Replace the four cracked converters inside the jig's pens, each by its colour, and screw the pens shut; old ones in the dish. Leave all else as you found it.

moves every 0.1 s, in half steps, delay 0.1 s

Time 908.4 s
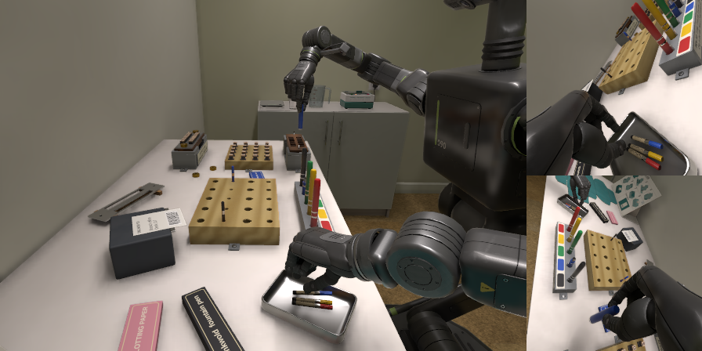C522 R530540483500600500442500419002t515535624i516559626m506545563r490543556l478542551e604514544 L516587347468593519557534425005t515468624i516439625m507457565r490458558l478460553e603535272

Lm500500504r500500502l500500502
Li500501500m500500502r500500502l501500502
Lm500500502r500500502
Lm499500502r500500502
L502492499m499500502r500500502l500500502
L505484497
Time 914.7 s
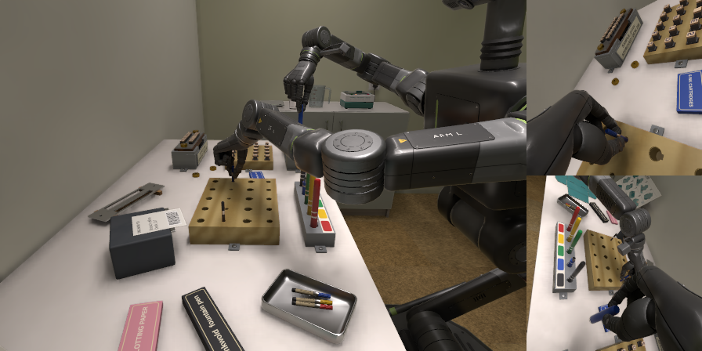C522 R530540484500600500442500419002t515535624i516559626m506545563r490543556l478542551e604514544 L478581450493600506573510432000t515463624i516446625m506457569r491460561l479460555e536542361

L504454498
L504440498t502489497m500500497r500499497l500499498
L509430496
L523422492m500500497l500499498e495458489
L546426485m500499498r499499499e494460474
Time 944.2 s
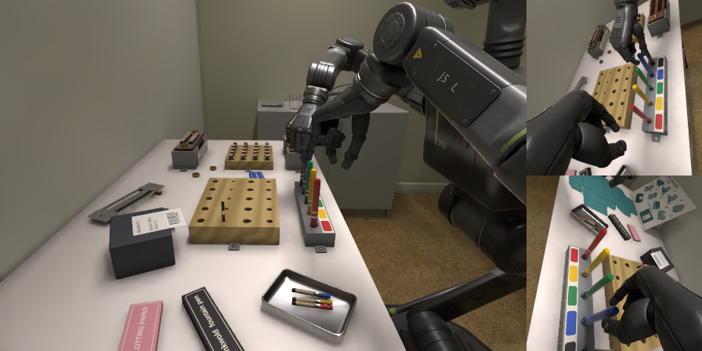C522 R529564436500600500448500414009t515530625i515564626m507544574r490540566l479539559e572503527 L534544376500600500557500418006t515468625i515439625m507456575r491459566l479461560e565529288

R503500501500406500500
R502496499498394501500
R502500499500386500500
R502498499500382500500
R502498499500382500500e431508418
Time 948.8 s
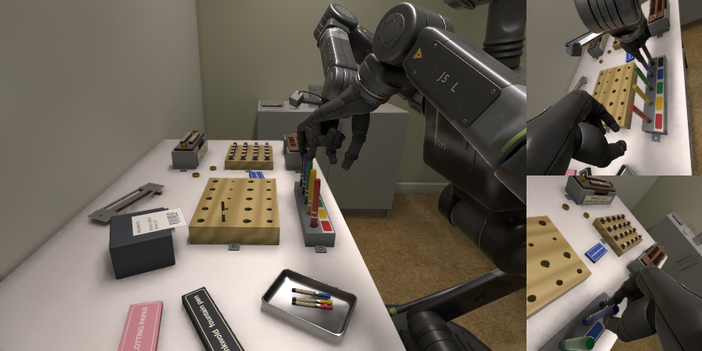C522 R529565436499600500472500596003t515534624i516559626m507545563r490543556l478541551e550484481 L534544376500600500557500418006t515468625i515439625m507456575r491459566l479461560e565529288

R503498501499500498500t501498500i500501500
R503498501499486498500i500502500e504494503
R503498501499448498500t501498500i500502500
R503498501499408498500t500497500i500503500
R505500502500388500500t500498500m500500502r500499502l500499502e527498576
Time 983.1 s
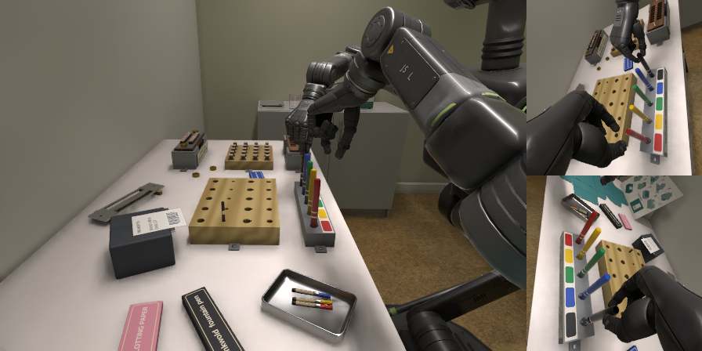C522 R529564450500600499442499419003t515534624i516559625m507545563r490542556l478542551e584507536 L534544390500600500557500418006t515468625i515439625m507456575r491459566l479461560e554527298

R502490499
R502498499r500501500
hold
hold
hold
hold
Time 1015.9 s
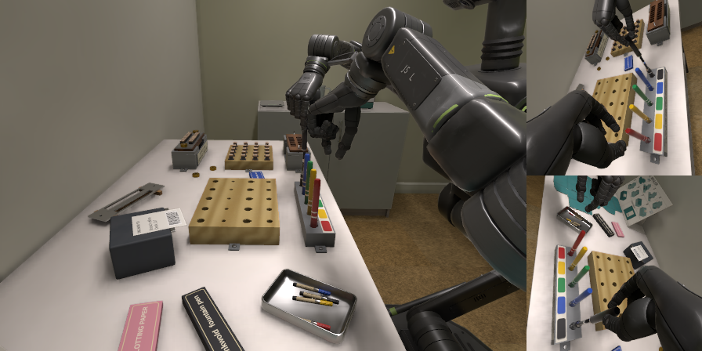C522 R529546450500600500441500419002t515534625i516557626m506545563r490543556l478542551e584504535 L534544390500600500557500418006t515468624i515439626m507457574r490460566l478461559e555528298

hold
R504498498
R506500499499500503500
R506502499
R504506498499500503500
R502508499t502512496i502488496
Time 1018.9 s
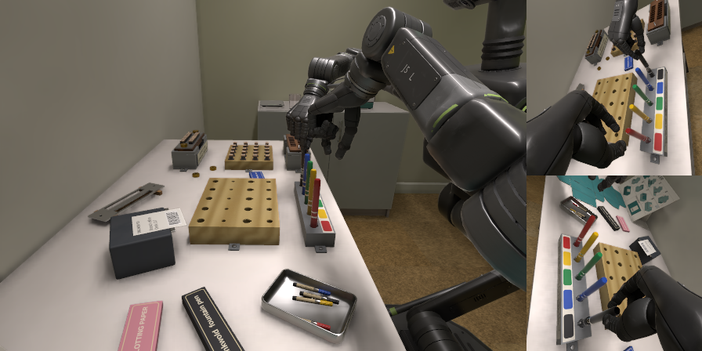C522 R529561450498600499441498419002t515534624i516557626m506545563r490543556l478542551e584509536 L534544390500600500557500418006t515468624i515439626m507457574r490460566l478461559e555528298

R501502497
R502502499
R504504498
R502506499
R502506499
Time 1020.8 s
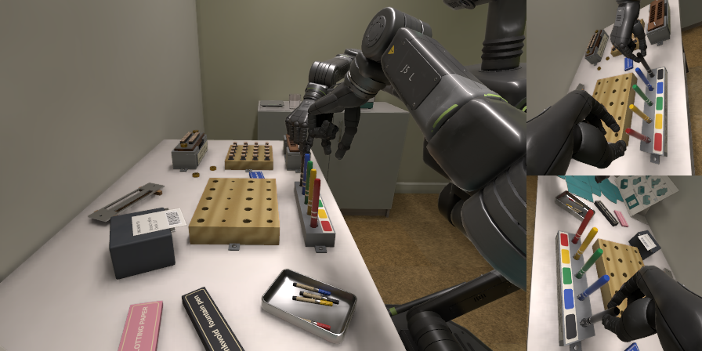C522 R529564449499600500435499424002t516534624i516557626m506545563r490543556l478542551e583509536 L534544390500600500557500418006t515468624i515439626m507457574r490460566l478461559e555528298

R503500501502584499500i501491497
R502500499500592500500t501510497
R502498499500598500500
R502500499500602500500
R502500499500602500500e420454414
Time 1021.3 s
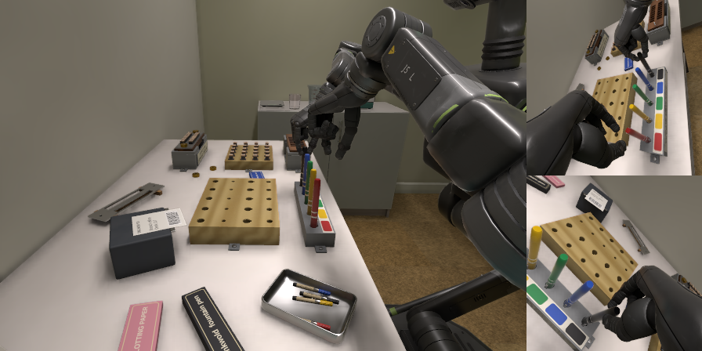C522 R529564450501600500401501486002t516534624i516558626m506545563r490543556l478542551e574503529 L534544390500600500557500418006t515468624i515439626m507457574r490460566l478461559e555528298

R503500501501604502500
R503498501502604499500e431466404
R503500501500604500500e443470407
R503500501500602500500e462458409
R503500501500604500500e479442408
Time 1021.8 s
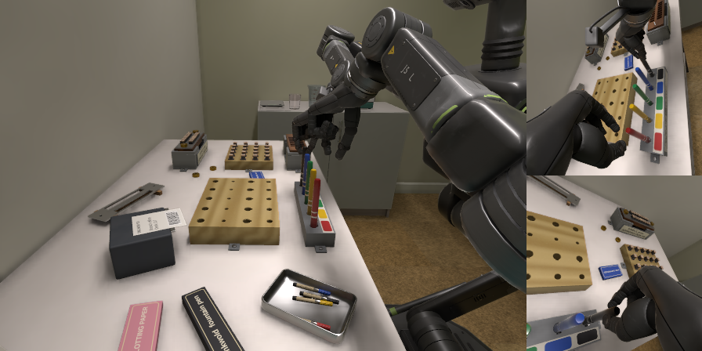C522 R529564450500600500428500569002t516534624i516558626m506545563r490543556l478542551e557493507 L534544390500600500557500418006t515468624i515439626m507457574r490460566l478461559e554528298

R503498501500584500500e490454427
R503498501500548500500
hold
hold
hold
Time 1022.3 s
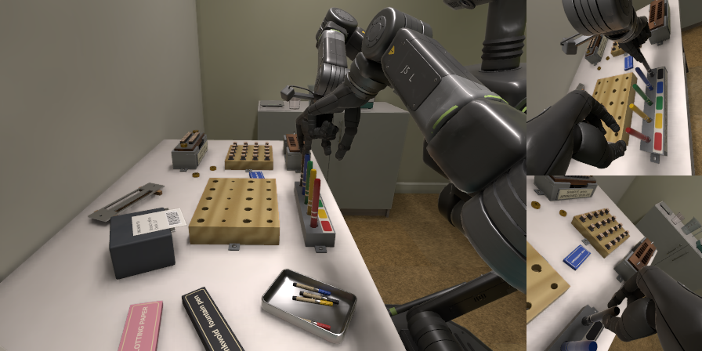C522 R529564450500600500477500597002t516535624i516558626m506545563r490543556l478542551e554485493 L534544389500600500557500418006t515468624i515439626m507457574r490460566l478461559e554528298

R504498498500498500500t500507498i501492498
R502500499500496500500t500503499i500497499
R503500501500494500500t500499500i500500499
R503500501500488500500i500501500
R503498501500452500500t500498500i500501500
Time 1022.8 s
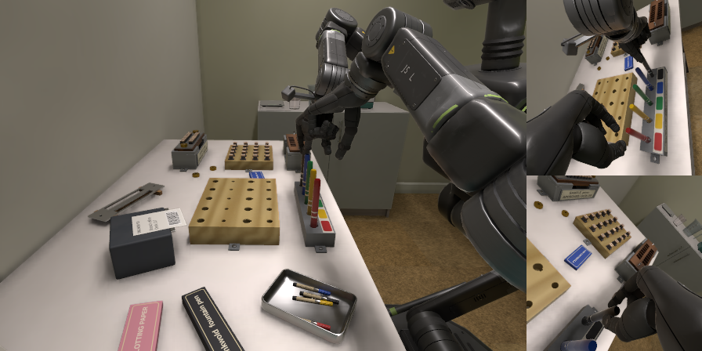C522 R529564450500600500475500597003t516534624i516559626m506545563r490543556l478542551e554485494 L534544390500600500557500418006t515468624i515439626m507457574r490460566l478461559e555528298

R503498501500410500500t500497500i500502500e529500553
R503498501500386500500t500496500i500503500
R503498501498382501500i500504499e556518597
R501498502498382501500t500499500
R501498502500386500500m500499505r500498503l500498504e576546610
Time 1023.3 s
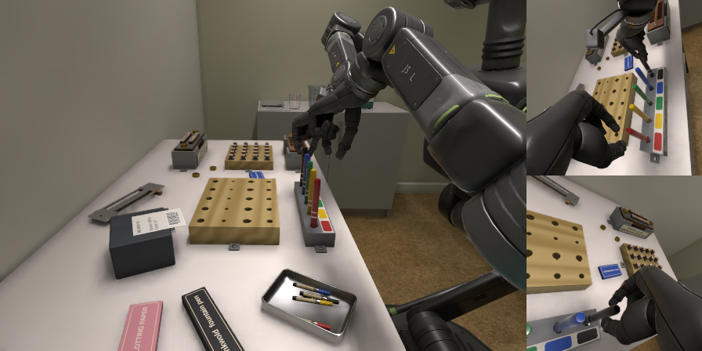C522 R529564450500600500416500555009t516530624i516563626m506545563r490543556l478542551e562487508 L534544390500600500557500418006t515468624i515439626m507457574r490460566l478461559e555528298

R503498501500390500500t499501500i499500500m500499504r500499503l500499503
R503498501498396501500m500499508r500498506l501498506e576556584
R501498502498404501500m500500505l501500503
R500496500498412501500i500499500l500500503
R500498500500418500500m500500502r500500502l500500502
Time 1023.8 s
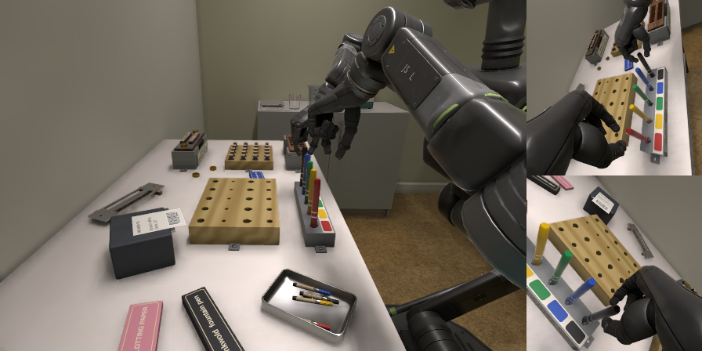C522 R529564450500600501407501463009t515530624i515565625m507543570r490541562l478540556e580499531 L534544390500600500557500418006t515468624i515439626m507457574r490460566l478461559e555528298

R499498498498422501500m500500502r500500502
R499498498498422501500m500500502r500500502e499540512
R500496500498420501500m500500502r500500502l501500501
R501498502500416500500m500500502
R502498499501410502500
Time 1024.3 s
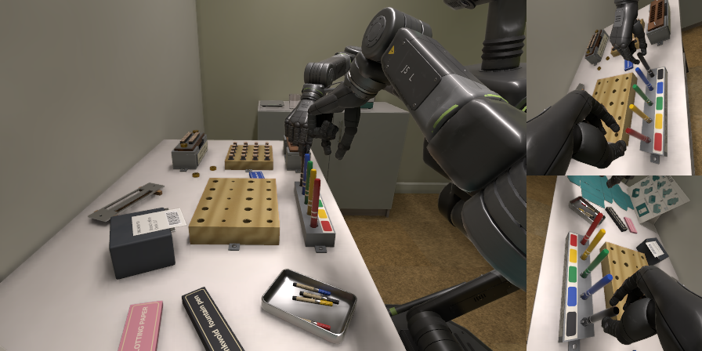C522 R529564450500600500453500412009t515530624i515564625m507543573r490541565l478540558e583508535 L534544390500600500557500418006t515468624i515439626m507457574r490460566l478461559e555528298

R504498498500402500500l500499501
R504498498500392500500
R502498499500386500500e422508446
R501498497500384500500
R501498497500384500500e421496426
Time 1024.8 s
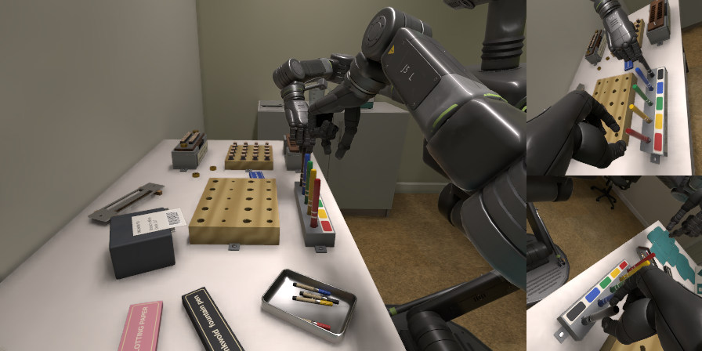C522 R529564450500600500539500408009t515530624i515564625m507543574r490541566l478539560e568513527 L534544390500600500557500418006t515468624i515439626m507457574r490460566l478461559e554528298

R502498499500382500500
R503498501501382502500e434498420
R502500499501382502500e445496424
R502498499503402501500t500505500i500495500e461482436
R501498502503446501500
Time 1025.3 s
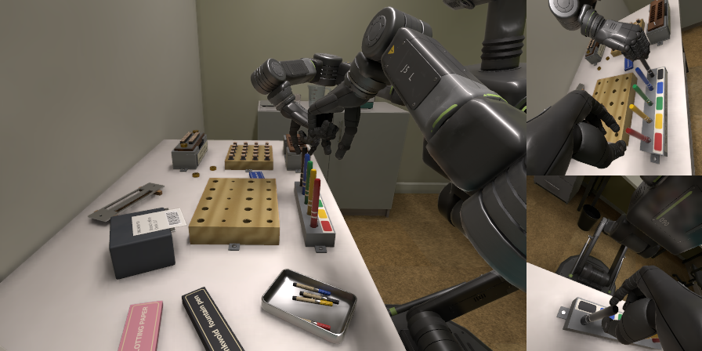C522 R529564450500600499597500476009t515530624i515564625m507543574r490541566l478539560e551513509 L534544390500600500557500418006t515468624i515439626m507457574r490460566l478461559e555528298

R501498502t500505500i501495500
R501500502501502502500t500505500i500498500
R503500501500522500500t501504499i501495499
R503500501500562500500t501507497i501491497m500500497r500500498l501501498e524500537
R503500501500598500500t501508497i502490497r500500497
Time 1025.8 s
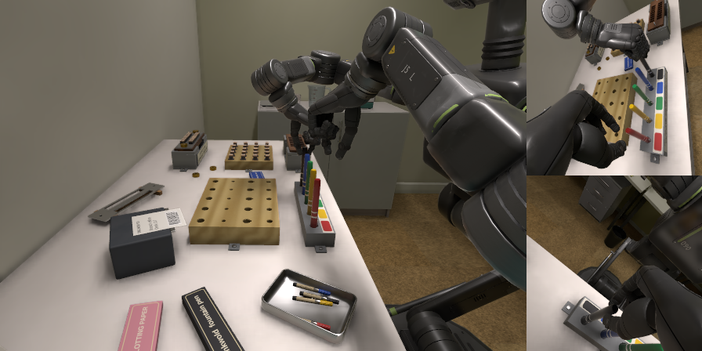C522 R529564450500600500600500504002t515535625i515561626m507543574r490541566l478539560e549511505 L534544390500600500557500418006t515468624i515439626m507457574r490460566l478461559e555528298

R502498504500616500500t501510497i502490497m500500497l501500497e554502572
R502498504500618500500m500500497r500500497l501500497
R503498501500620500500m500500497r500500497e577498579
R503498501498620501500m500500497l500500498
R503498501498616501500t503509497m500500497r500500497l500500498e583490565
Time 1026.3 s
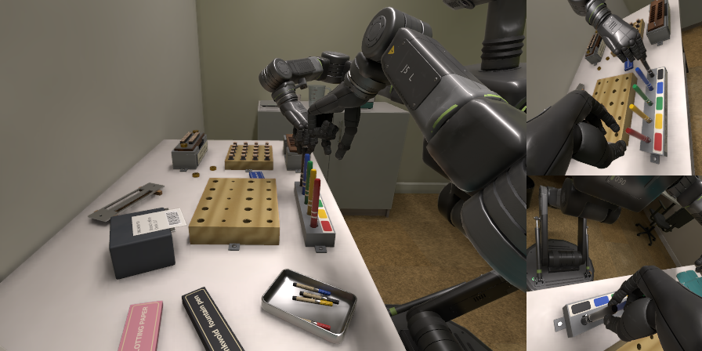C522 R529564450500600501561501421001t514535624i516559626m507544569r490541561l479540556e563511522 L534544390500600500557500418006t515468624i515439626m507457574r490460566l478461559e555528298

R503498501500614500500
R504498498501604502500t504509497i501491497m500500497r500501497l500501498e568476537
R504500498499596503500
R504498498498588501500t504509498m500500497l500501498e544468515
R504498498498580501500m500501498r500501498
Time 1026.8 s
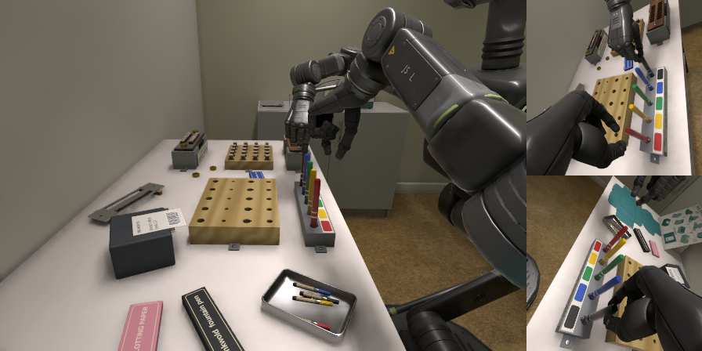C522 R529564450500600501479501402001t514535624i516559626m507544566r490541558l479540553e580507534 L534544390500600500557500418006t515468624i515439626m507457574r490460566l478461559e555528298

R505498497500576500500e513480500
R505500497500578500500e497500499
R504498498501582502500e477518493
R504498498501586502500
R503498496501592502500
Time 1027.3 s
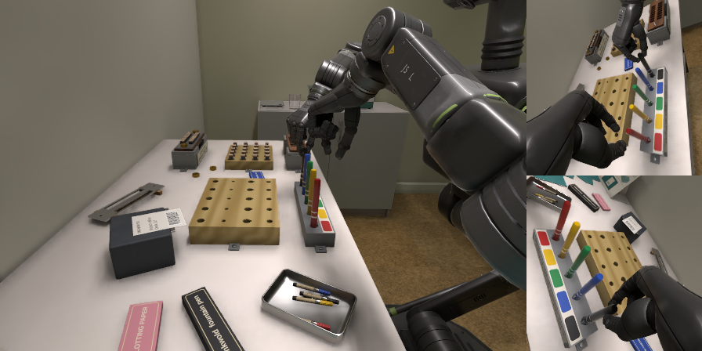C522 R529564450501600500417501445002t515535624i516559625m507545563r490542556l478541551e583505534 L534544390500600500557500418006t515468624i515439626m507457574r490460566l478461559e555528298

R503498496501600502500
R503498496501608502500e415452416
R501498497500614500500e412450396
R501498497502618499500
R501498497503618501500e426468389
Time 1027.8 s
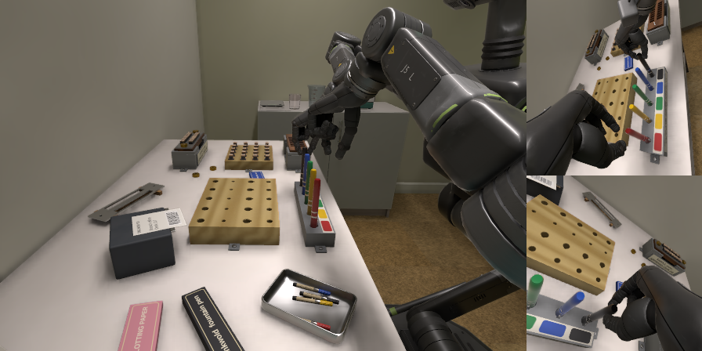C522 R529564450500600499402501520002t515535624i516559625m507545563r490542556l478541551e565496519 L534544390500600500557500418006t515468624i515439626m507457574r490460566l478461559e555528298

R501498497503616501500e447460392
R501498497503618501500m500500499r499501500l500501500e469444395
R501498497503590501500t502504499i501496499r500501500e484456424
Rt500499500i500501500m500500501r500499500l500499500
Rm500500501r500499500l500499500
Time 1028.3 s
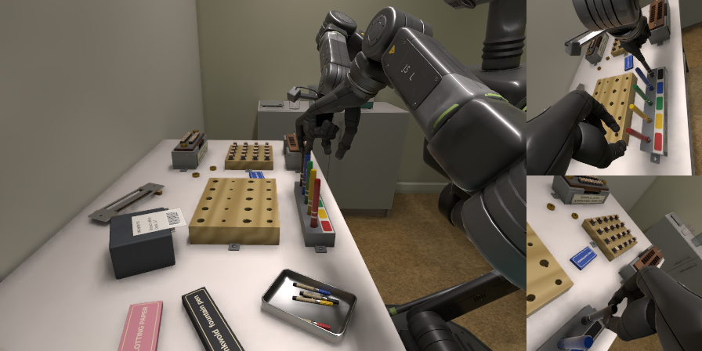C522 R529564450500600500471500596002t515535624i516559626m507545563r490543556l478542551e554486495 L534544389500600500557500418006t515468624i515439626m507457574r490460566l478461559e555528298

R501498502500496500500t500498500i500501500
R501498502500468500500t501498500i500501500
R501498502500424500500t501496500i500503500e525496544
R503498501498394501500t500497500
R503498501498384501500t500498500i499501500m500500503r500500503l501499503
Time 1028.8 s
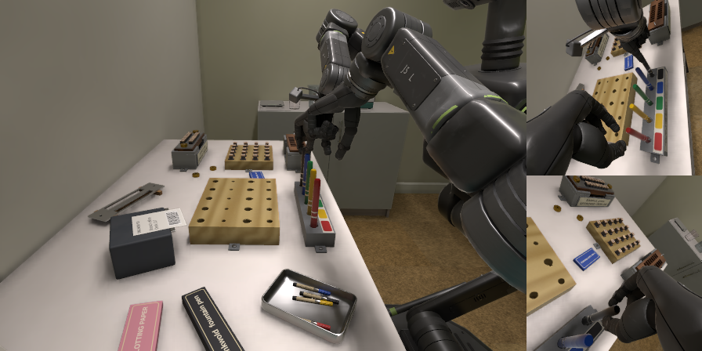C522 R529564450500600500453500588007t515532625i516562626m507545564r490541556l478541551e556485497 L534544389500600500557500418006t515468624i515439626m507457574r490460566l478461559e555528298

R503498501500384500500m500499507r500499503e561526602
R503498501500384500500m500499504r500499507l501499506
R503498501500386500500
R503498501500392500500m499499504r500500503e579556593
R503498501498398501500r500500502l500500502
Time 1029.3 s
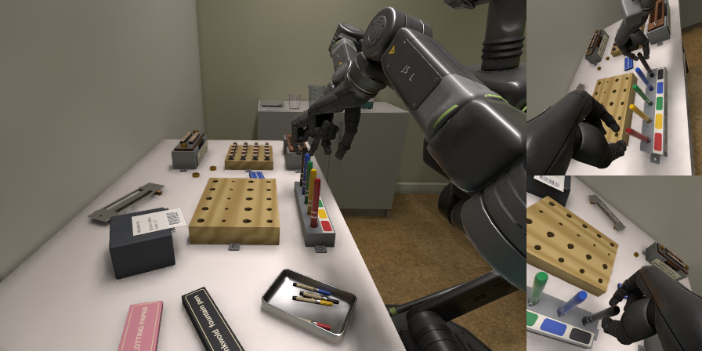C522 R529564450501600500400501506009t515530625i515563626m507544569r490540563l479539557e571493522 L534544390500600500557500418006t515468624i515439626m507457574r490460566l478461559e555528298

R502498499498410501500r500500502l500500502
R500498500500418500500m500500502
R500498500500418500500m500501502r500500502
R500496500498420501500
R500498500498422501500e493538508
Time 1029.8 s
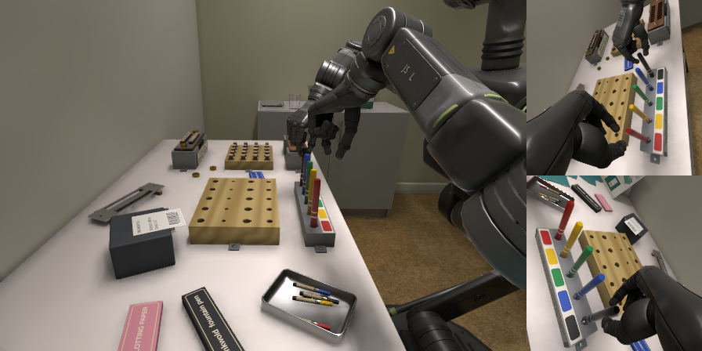C522 R529564450500600501427501432008t515530625i515563626m506543573r490540565l478539559e584504535 L534544390500600500557500418006t515468624i515439626m507457574r490460566l478461559e555528298

R500498500500420500500
R502500499500412500500
R504498498500406500500
R504498498500398500500
R502498499500388500500e424510450
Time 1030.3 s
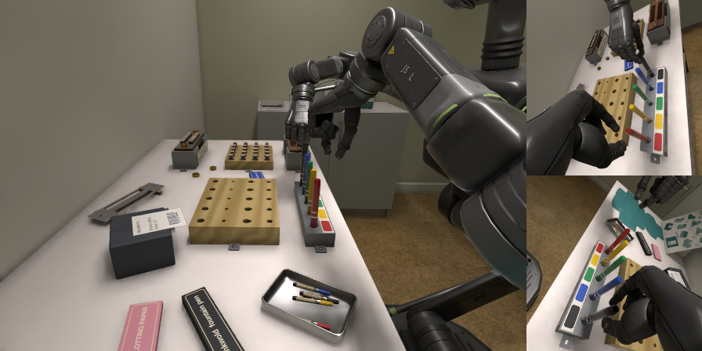C522 R529564450500600500492500400009t515530625i515563626m506544574r490540566l478539560e577511533 L534544390500600500557500418006t515468624i515439626m507457574r490460566l478461559e555528298

R501498497500382500500
R501498497500382500500e418500428
R502498499500382500500
R502498499500382500500e433496423
R502498499501382502500
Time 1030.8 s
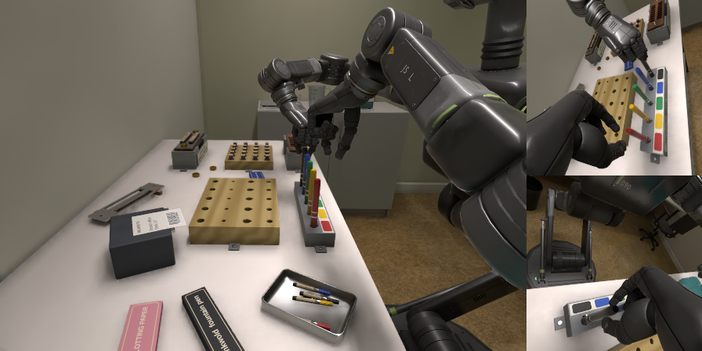C522 R529564450500600500580500440009t515530625i515563626m506544574r490540566l478539560e558513518 L534544390500600500557500418006t515468624i515439626m507457574r490460566l478461559e554528298

R503500501503386501500e453484427
R503500501503424501500
R501498502503468501500
hold
R501498502
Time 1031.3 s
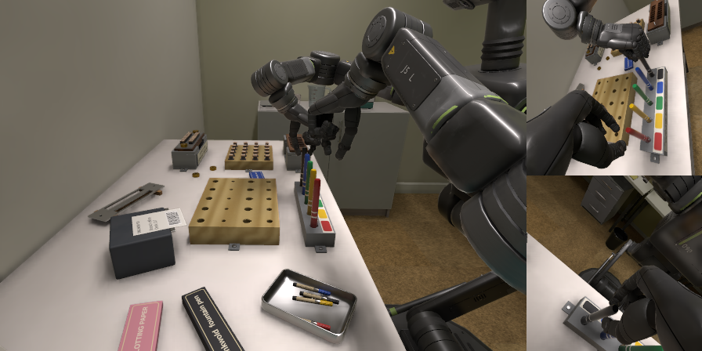C522 R529564450500600500599500511009t515530625i515563626m506544574r490540566l478539560e548511505 L534544389500600500557500418006t515468624i515439626m507457574r490460566l478461559e554528298

hold
R502498499500502500500t500505500i501493500
R502498499500504500500
R503498501t500505500i501493500
R503498501501504502500i500498499
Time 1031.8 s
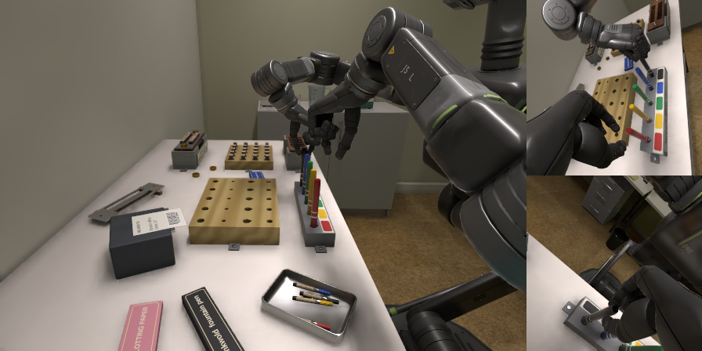C522 R529564450501600500599499510004t515533625i516560626m506544574r490540566l478539560e548512504 L534544390500600500557500418006t515468624i515439626m507457574r490460566l478461559e554528298

R503498501499526503500t501505498i501492497m500500499r500500499e509498514
R500500500498568501500t501509497i502488496m500500497r500500497l501500497
R501498502500602500500t501509497e541500560
R501498502500616500500m500500497r500500497
R503498501500616500500m500500497r500500497l501500498e567498577
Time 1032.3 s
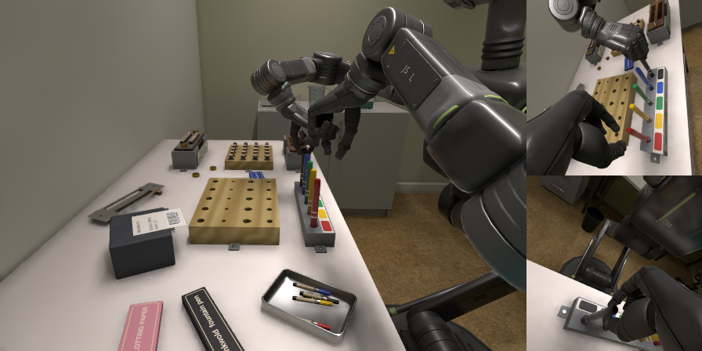C522 R529564450500600500598500479002t515534624i516558626m506544573r490540564l479539558e553512511 L534544389500600500557500418006t515468624i515439626m507457574r490460566l478461559e554528298

R503498501498616501500m500500497r500500497l500500498
R503498501498616501500m500500497r500500497l500500498e582492572
R503498501498618501500m500500497r500500497l500500498
R503498501498612501500
R503498501498602501500m500500497r500501497l500501498e567478535
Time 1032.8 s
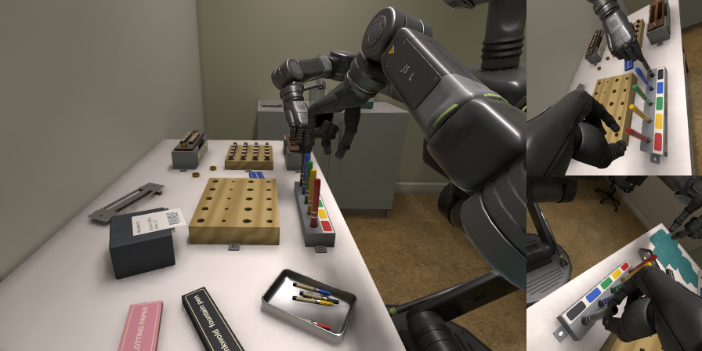C522 R529564450500600501522501402002t515534624i516558626m506544568r490540560l479539554e571510529 L534544390500600500557500418006t515468624i515439626m507457574r490460566l478461559e555528298

R502498499501594502500
R504498498501586502500m500500497l500501498
R504498498500580500500
R504498500500574500500m500501498r499501499l500501499
R504500500501576502500e496496495
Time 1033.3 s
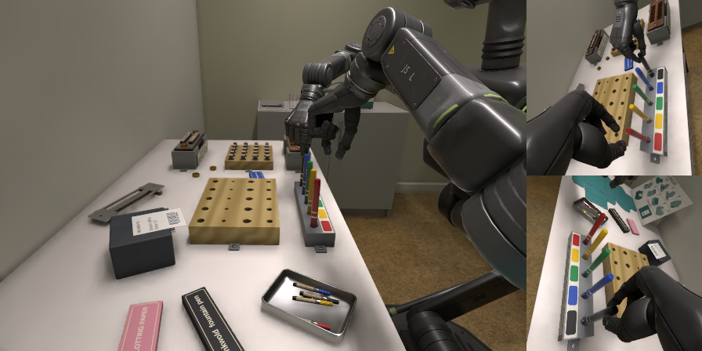C522 R529564450500600500449500414002t515534624i516558626m506544564r491541557l479541552e584505535 L534544390500600500557500418006t515468624i515439626m507457574r490460566l478461559e555528298

R504500498501582502500e477514493
R502498499501586502500t502509497r500502499
R502498499502594499500
R502498499502600499500
R501498497503608501500
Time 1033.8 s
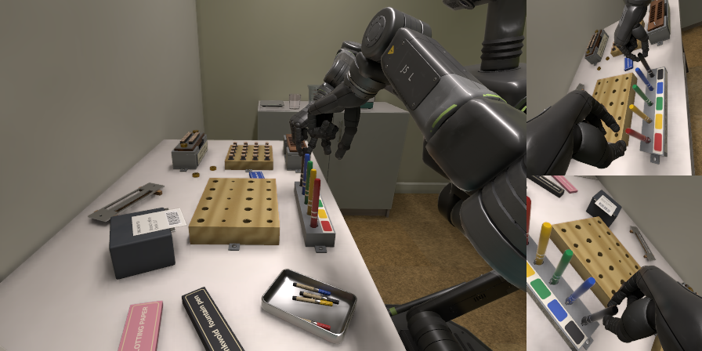C522 R529564450501600499403501476003t515534624i516558626m506545563r490543556l478541551e577503531 L534544390500600500557500418006t515468624i515439626m507457574r490460566l478461559e554528298

R501498497503612501500e411452398
R504498498503618501500
R504498498503618501500e429470396
R504498498503616501500e449462396
R502498499504616498500t502508498i501491497e470448397
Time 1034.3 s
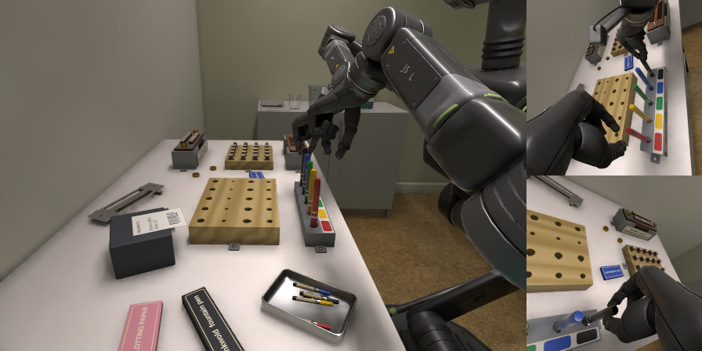C522 R529564450500600499427501568003t515534624i516558626m506545563r490543556l478541551e558493508 L534544390500600500557500418006t515468624i515439626m507457574r490460566l478461559e554528298

R502498499502582499500t501504499i500496499e487458424
R501498497502538499500t500499500i500501500
R502498499500506500500
R501498502500494500500t500498500i500501500
R501498502500462500500t500497500i500501500
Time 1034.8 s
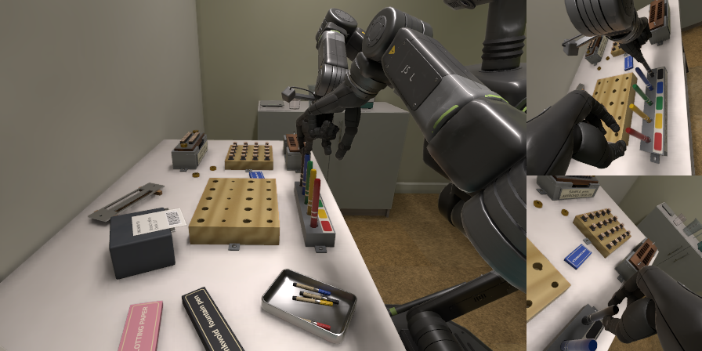C522 R529564450500600500475500597005t515533624i516560627m506545563r490543556l478541551e554485494 L534544390500600500557500418006t515468624i515439626m507457574r490460566l478461559e554528298

R502498499500422500500t500496500i500503499
R503498501500394500500t500497500i500503499e539502570
R504498503500384500500t501500500
R504498503500382500500t500501500i499503500m500500502r500499502l500499502
R503498501500382500500i499501500m500501504r500496503l501497503e574546616
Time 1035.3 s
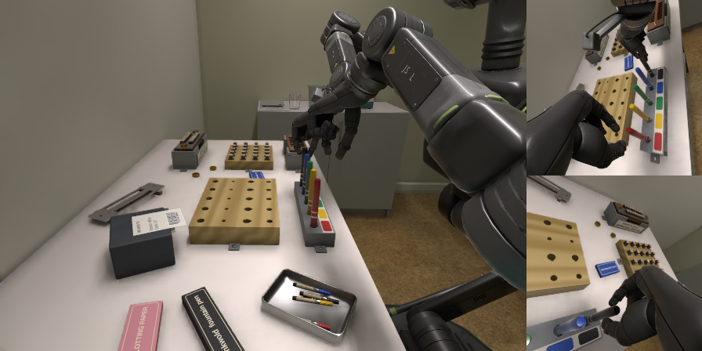C522 R529564450500600500427500568010t514529624i516563626m506545563r490543556l478541551e561486506 L534544389500600500557500418006t515468624i515439626m507457574r490460566l478461559e555528298

R503498501500386500500m500500505r500499505l501498505
R503498501498392501500i500499500m500499508r500499503l500499503e581554588
R503500501498400501500r500501505l500500502
R500498500498410501500m500499504r500499505l500500502
R500498500500418500500m500500502
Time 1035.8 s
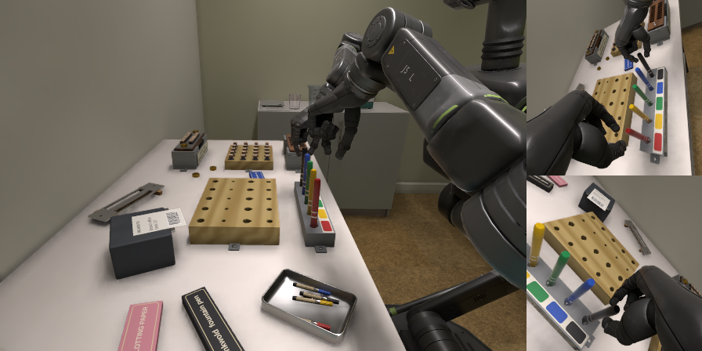C522 R529565450501600501403501476009t515530624i515564626m506544570r490541561l478539556e579499531 L534544390500600500557500418006t515468624i515439626m507457574r490460566l478461559e555528298

R500496500498422501500m500500502r500500502l501500502
R499496498498422501500r500500501l501500502e504536514
R500498500498420501500r500500501
R502500499500418500500
R502498499500412500500l500500501
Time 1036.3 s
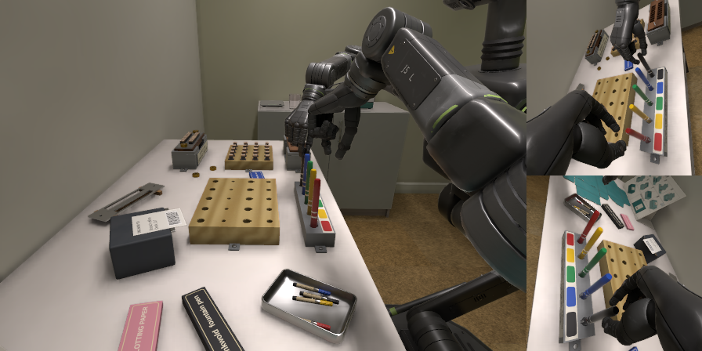C522 R529564450500600500449500414009t515530624i515564626m506544574r490540566l479539559e583508536 L534544390500600500557500418006t515468624i515439626m507457574r490460566l478461559e554528298

R504498498500406500500
R502498499500396500500
R502498499500388500500e424512450
R501498497500382500500
R501498497500382500500e421500429
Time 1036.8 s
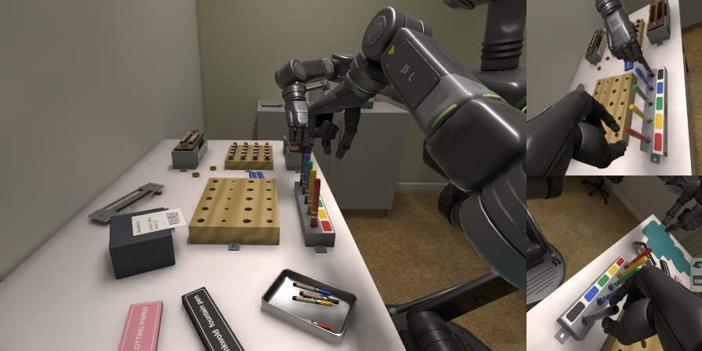C522 R529565450501600500532500405009t515530624i515564626m506544574r490540566l479539560e569513528 L534544390500600500557500418006t515468624i515439626m507457574r490460566l478461559e554528298

R502500499500384500500
R502498499501382502500e432496421
R502498499501384502500
R503498501501390502500t500502500i500496500e454486429
R503498501503430501500t500504500i500494500
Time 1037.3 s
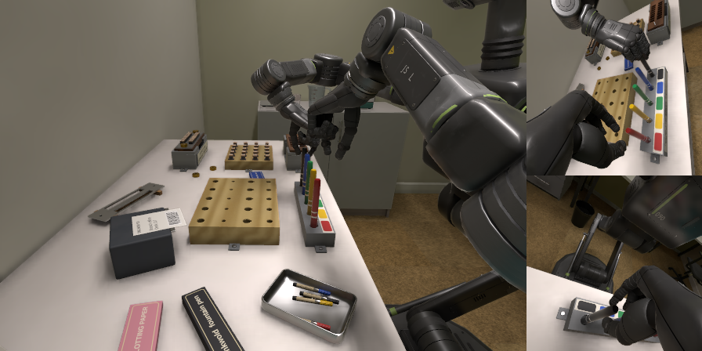C522 R529564450500600499598500479009t515530624i515564626m506544574r490540566l479539560e552513510 L534544390500600500557500418006t515468624i515439626m507457574r490460566l478461559e555528298

R501498502503476501500i500494500
R501498502501500502500t500504500i501494500
R501500502500512500500t501501500i501496499
R503500501500550500500t501505498i501492497m500500499r500500499l500500499e515496524
R501500502500590500500t501508497i501490496m500500497r500500497l501500497
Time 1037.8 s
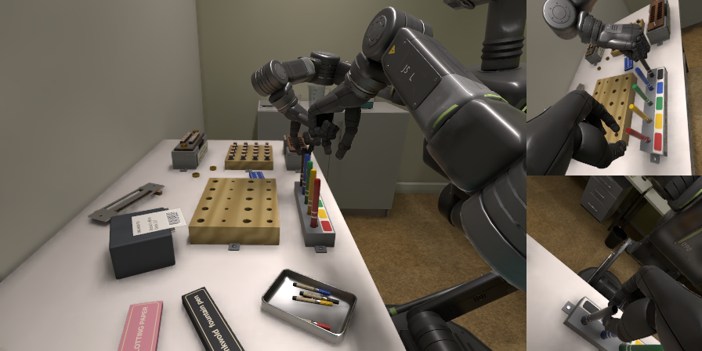C522 R529564450500600500600500507004t515533625i516559627m506544574r490540566l479539560e549512505 L534544390500600500557500418006t515468624i515439626m507457574r490460566l478461559e554528298

R501498502501612502500e554498572
R501498502500618500500t501509498m500500497r500500497l501501497
R503498501500618500500m500500497r500500497l501500497e571500577
R503498501498618501500m500500497r500500497
R503498501499618503500m500500497r500500497l500500498e582492568
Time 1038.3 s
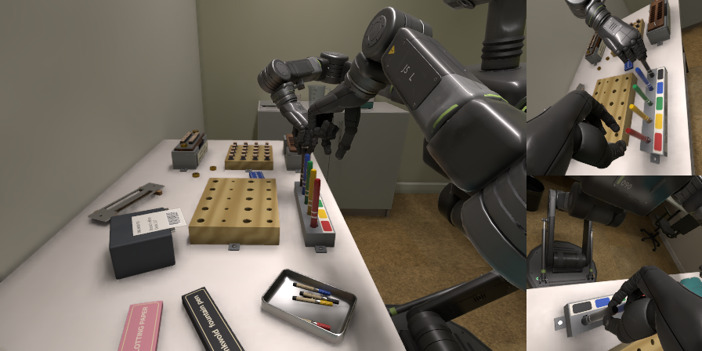C522 R529565450500600501567500425002t514534624i516558625m507544570r490540562l479539556e561512521 L534544390500600500557500418006t515468624i515439626m507457574r490460566l478461559e555528298

R503498501498618501500
R503498501498608501500m500500497r500501497l500501498e572482541
R503498501498600501500e562472529
R504498498498590501500
R504498498498584501500t502508498m500500497r499501498l500501499
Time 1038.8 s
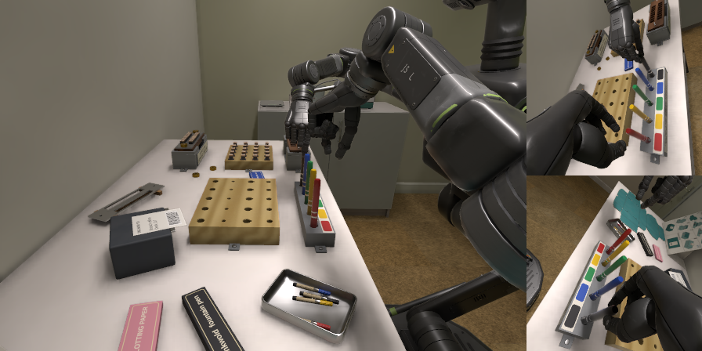C522 R529565450500600501476501403002t514534624i516558626m507544566r491541558l479540553e580508534 L534544390500600500557500418006t515468624i515439626m507457574r490460566l478461559e554528298

R504498498500578500500
R504498498500576500500e501492497
R504498498501578502500m500501499r500501499l500501499e484508494
R502498499501584502500e468510488
R504498498501590502500
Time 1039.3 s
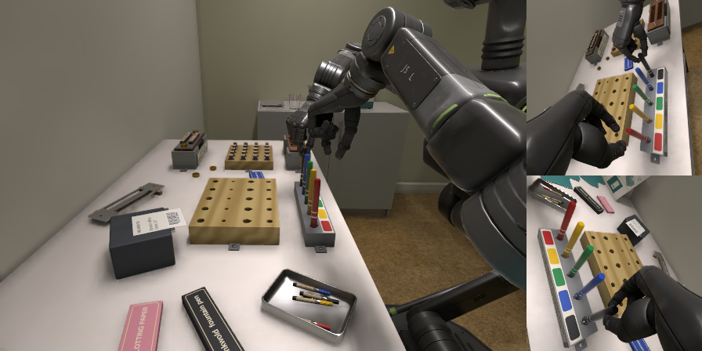C522 R529565450501600500419501441003t514534624i516558626m507545563r490542556l479541551e583505535 L534544390500600500557500418006t515468624i515439626m507457574r490460566l478461559e555528298

R503498496500600500500
R503498496501608502500
R503498496501612502500e410448403
R501498497501616502500
R502498499500618500500e427462391
